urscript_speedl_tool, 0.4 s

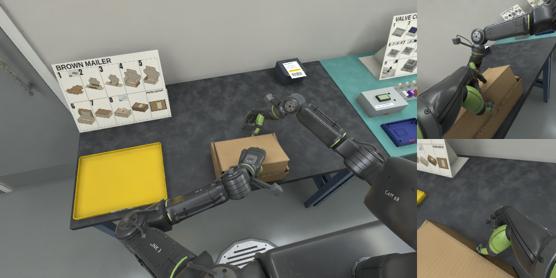R 158 789 553, -50 73 -47, -35 32 88, 38, tips 15 9 124, 15 80 125, 6 44 74, -10 40 66, -21 40 60. L 177 721 355, 32 92 21, -31 31 -90, 31, tips 12 -19 124, 14 -86 125, 7 -43 74, -10 -41 66, -21 -39 59. Base. Camera 848, -1 84 54, 100 1 0

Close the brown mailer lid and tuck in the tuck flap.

speedl(in_tool([0.000, 0.000, 0.000, 0.00, 0.00, 0.00]), a=5) # right
rq_move(163) # right
set_thumb([0.000, 0.012, 0.000]) # right
set_index([0.000, 0.000, 0.000]) # right
set_middle([0.000, 0.000, 0.000]) # right
set_ring([0.000, 0.000, 0.000]) # right
set_little([0.000, 0.000, 0.000]) # right
speedl(in_tool([0.007, 0.031, 0.025, -0.49, 0.00, -0.11]), a=5) # left
rq_move(170) # left
set_thumb([0.008, 0.012, 0.002]) # left
set_index([0.000, 0.004, 0.000]) # left
set_middle([-0.003, -0.001, 0.001]) # left
set_ring([0.000, 0.000, 0.000]) # left
set_little([0.000, 0.000, 0.000]) # left
set_base([0.000, 0.000, 0.000])
